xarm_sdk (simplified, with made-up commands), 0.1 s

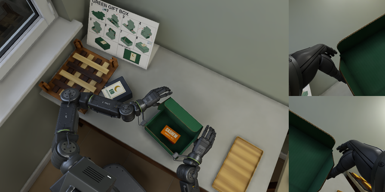R 569 -127 200, 73 27 -62, 64 3 77, 80, tips 12 -7 104, 18 86 105, 4 86 106, -11 86 102, -23 85 87. L 573 119 200, 73 -28 -63, -64 4 -77, 80, tips 12 7 104, 18 -86 105, 3 -86 105, -11 -86 103, -23 -83 88. Base. Camera 190 -124 1316, 27 27 -93, 71 -70 0
right.set_servo_cartesian([569.4, -126.8, 200.2, 129.2, -8.7, 102.9])
right.set_gripper_position(844)
right.move_thumb(12.4, -6.9, 104.3)
right.move_index(17.7, 85.8, 105.4)
right.move_middle(3.5, 85.7, 105.5)
right.move_ring(-10.8, 85.9, 102.3)
right.move_little(-23.3, 85.2, 87.3)
left.set_servo_cartesian([572.9, 119.1, 200.5, -129.3, -8.7, -104.2])
left.set_gripper_position(844)
left.move_thumb(11.8, 6.8, 104.3)
left.move_index(18.0, -85.7, 105.4)
left.move_middle(2.9, -86.0, 105.0)
left.move_ring(-10.9, -85.9, 102.6)
left.move_little(-22.7, -82.6, 88.5)
base.move(0.0, 0.0, 0.0)

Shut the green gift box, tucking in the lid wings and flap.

right.set_servo_cartesian([567.3, -124.1, 199.4, 129.2, -8.7, 102.9])
right.move_thumb(13.6, -7.1, 104.3)
right.move_index(17.6, 85.1, 105.3)
right.move_middle(3.6, 85.2, 105.4)
right.move_ring(-10.8, 86.1, 102.3)
right.move_little(-24.0, 84.9, 87.2)
left.set_servo_cartesian([570.4, 115.6, 199.8, -129.3, -8.7, -104.3])
left.set_gripper_position(841)
left.move_thumb(12.7, 6.6, 104.4)
left.move_middle(3.0, -85.7, 104.6)
left.move_ring(-10.8, -85.4, 102.6)
left.move_little(-23.3, -84.6, 87.4)
base.move(0.0, -0.1, 0.0)
